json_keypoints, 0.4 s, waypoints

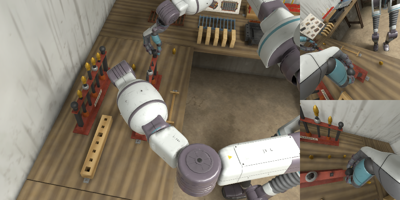R 535 -553 204, -16 21 -97, 60 -76 -26, 24, tips 22 37 152, 34 81 154, 9 82 154. L 668 -185 203, 21 15 -97, 76 59 26, 24, tips 21 -36 153, 34 -81 154, 9 -80 154. Camera 724 554 1172, -9 -63 -77, -99 15 0
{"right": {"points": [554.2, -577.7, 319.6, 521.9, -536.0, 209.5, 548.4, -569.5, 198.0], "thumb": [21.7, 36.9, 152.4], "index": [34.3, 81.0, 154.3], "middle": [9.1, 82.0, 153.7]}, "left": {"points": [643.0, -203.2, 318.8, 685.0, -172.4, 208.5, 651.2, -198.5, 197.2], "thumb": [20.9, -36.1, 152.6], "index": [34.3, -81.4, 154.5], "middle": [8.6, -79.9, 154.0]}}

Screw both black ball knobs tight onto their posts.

{"right": {"points": [528.3, -582.1, 320.7, 538.9, -538.8, 208.4, 532.7, -566.6, 200.9], "thumb": [24.7, 60.8, 144.4], "index": [31.8, 68.3, 150.4], "middle": [8.7, 70.1, 149.0]}, "left": {"points": [636.7, -178.5, 318.7, 680.5, -189.1, 206.5, 653.6, -182.4, 199.1], "thumb": [21.7, -51.2, 148.7], "index": [31.8, -70.7, 151.7], "middle": [8.6, -72.7, 150.9]}}
